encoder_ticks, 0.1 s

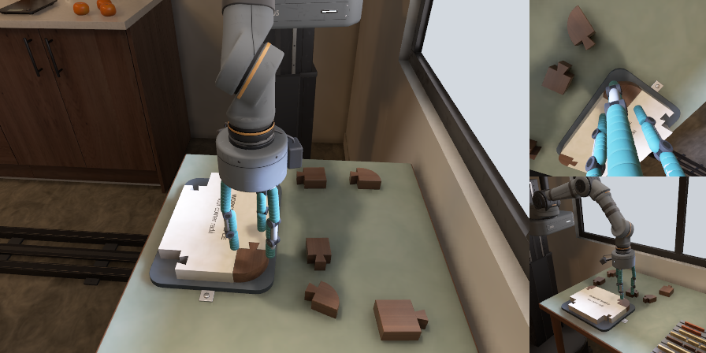R joints 27 -23 67 77 -11 42 -84, 644 -99 85, 1 0 -100, 94 -35 1, 56. Torso joints 869. Base. Camera 1110 -109 567, -80 5 -60, 7 100 -1
2353,1783,2807,2924,1923,2525,1094,56,869,0,0,2048

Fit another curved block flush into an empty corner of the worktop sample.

2279,1828,2841,2824,1901,2605,1282,56,868,0,0,2048
